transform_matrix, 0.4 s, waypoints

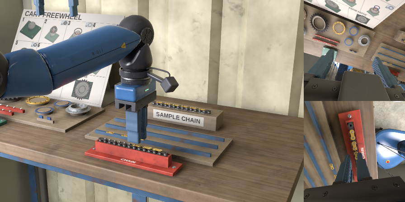R 364 -391 62, 0 -1 -100, -99 17 0, 16. L 616 -67 294, 0 0 -100, 0 -100 0, 94. Base. Camera -433 -677 420, 91 29 -31, 30 -95 0
right matrix: -0.169 -0.986 0.002 0.364 -0.986 0.169 -0.005 -0.391 0.005 -0.003 -1.000 0.062; gripper: 0.016
left matrix: 1.000 0.000 0.000 0.616 0.000 -1.000 0.000 -0.067 0.000 0.000 -1.000 0.294; gripper: 0.094
base: 0.000 0.000 0.000

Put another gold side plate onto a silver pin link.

right matrix: -0.167 -0.986 0.000 0.435 -0.986 0.167 -0.004 -0.375 0.004 -0.001 -1.000 0.044
